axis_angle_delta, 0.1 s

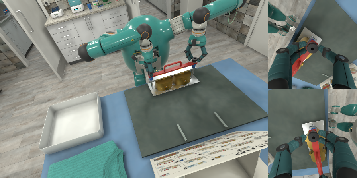R 404 -10 167, -1 2 -100, -100 -6 1, 32, tips 0 -25 145, 12 24 146, -12 24 147. L 352 256 165, 0 -1 -100, 74 68 0, 32, tips 0 25 145, 12 -24 146, -12 -24 147. Base. Camera 1050 -49 686, -71 -8 -70, 6 98 -18

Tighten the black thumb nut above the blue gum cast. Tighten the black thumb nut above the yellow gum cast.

right position: 0.0 0.2 -0.1; rotation: 0.00 -0.02 1.00 27.8; gripper: 3.2; thumb: 0.0 0.0 0.0; index: 0.0 -0.1 0.0; middle: 0.0 -0.1 0.0
left position: 0.0 0.0 -0.1; rotation: 0.01 0.01 1.00 28.0; gripper: 3.2; thumb: 0.0 0.0 0.0; index: 0.0 0.0 0.0; middle: 0.0 0.1 0.0
base: 0.0 0.0 0.0
